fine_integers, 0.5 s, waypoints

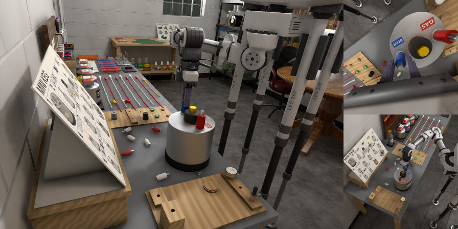R 587 -28 212, 0 0 -100, 53 85 0, 34. Base. Camera 1103 533 518, -57 -70 -43, -80 60 7
58676,-2786,21179,8709,30181,33,3363,0,0,0

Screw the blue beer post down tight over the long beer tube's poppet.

58664,-2772,21123,-4137,31098,85,3363,-10,16,4
